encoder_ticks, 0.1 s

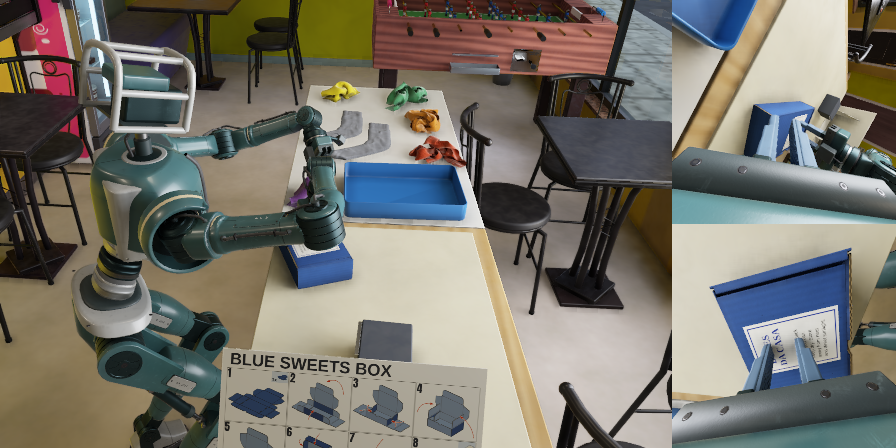R joints 111 43 -106 113 -76 83 -14, 408 -160 89, 0 0 -100, -99 16 0, 29. L joints 71 26 -52 80 104 -81 44, 524 16 147, -7 -77 -64, -5 -64 77, 16. Torso joints 270. Base. Camera -182 -1310 964, 41 74 -54, 88 -47 3
3316,2540,843,3336,1182,2995,1891,29,2854,2341,1461,2956,3227,1130,2545,16,270,0,0,2048

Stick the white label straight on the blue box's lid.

3353,2551,874,3325,1224,3044,1875,69,2854,2341,1461,2959,3227,1130,2546,56,269,0,0,2048
